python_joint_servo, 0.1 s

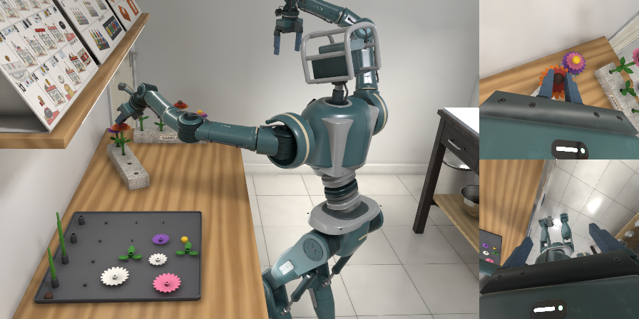R joints 160 15 -131 67 -26 108 -143, 395 -132 485, 0 0 -100, 0 -100 0, 110. L joints 93 41 -84 49 -115 57 30, 735 444 207, 68 22 -70, 30 -95 0, 21. Torso joints 385. Base. Camera -841 1236 899, 66 -61 -45, -66 -75 4
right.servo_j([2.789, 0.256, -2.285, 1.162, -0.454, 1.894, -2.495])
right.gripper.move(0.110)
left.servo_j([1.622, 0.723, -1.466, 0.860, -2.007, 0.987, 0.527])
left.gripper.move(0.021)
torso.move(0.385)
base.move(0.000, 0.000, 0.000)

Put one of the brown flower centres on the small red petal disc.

left.servo_j([1.620, 0.726, -1.467, 0.866, -2.009, 0.986, 0.532])
left.gripper.move(0.000)
